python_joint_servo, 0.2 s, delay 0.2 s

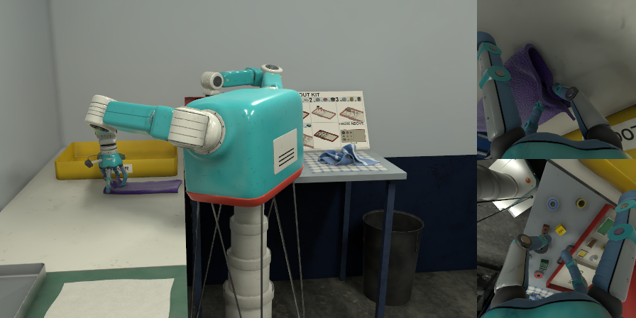R joints 73 89 -55 139 -75 89 -37, 307 -304 160, 0 1 -100, 26 -97 -1, 25, tips 0 -20 123, 96 0 108, 0 19 123, -96 0 109. L joints 97 18 -102 57 -66 69 82, 533 33 13, -6 -3 -100, 86 50 -7, 12, tips 0 0 123, 96 0 109, 0 -25 122, -96 0 108. Torso joints 379. Base. Camera -633 1341 573, 43 -86 -26, -89 -45 0
right.servo_j([1.267, 1.560, -0.952, 2.425, -1.304, 1.554, -0.653])
right.gripper.move(0.025)
right.move_thumb(0.000, -0.020, 0.123)
right.move_index(0.096, 0.000, 0.108)
right.move_middle(0.000, 0.019, 0.123)
right.move_ring(-0.096, 0.000, 0.109)
left.servo_j([1.694, 0.310, -1.782, 1.000, -1.145, 1.203, 1.435])
left.gripper.move(0.012)
left.move_thumb(0.000, 0.000, 0.123)
left.move_index(0.096, 0.000, 0.109)
left.move_middle(0.000, -0.025, 0.122)
left.move_ring(-0.096, 0.000, 0.108)
torso.move(0.379)
base.move(0.000, 0.000, 0.000)

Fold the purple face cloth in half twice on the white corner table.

right.servo_j([1.268, 1.559, -0.952, 2.423, -1.304, 1.555, -0.654])
left.servo_j([1.688, 0.301, -1.788, 0.994, -1.151, 1.197, 1.438])
left.gripper.move(0.000)
left.move_thumb(0.000, -0.027, 0.097)
left.move_index(0.088, 0.000, 0.115)
left.move_middle(0.000, 0.015, 0.095)
left.move_ring(-0.089, 0.000, 0.115)
